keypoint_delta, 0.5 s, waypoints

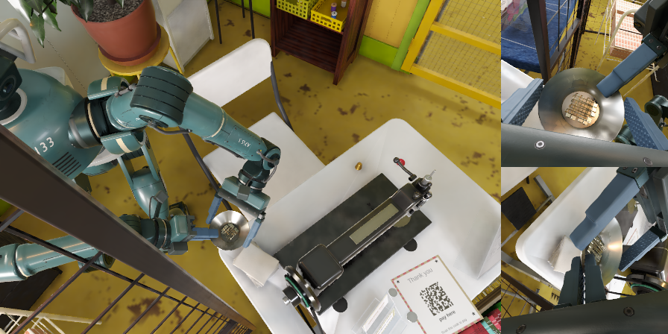R -153 858 240, 75 64 15, 63 -77 14, 4. L -112 852 247, -44 59 -68, -84 0 55, 99. Camera 1768, -6 90 44, 100 7 0

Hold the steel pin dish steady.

R500499500503497501497504500 L500499498490502509507502496
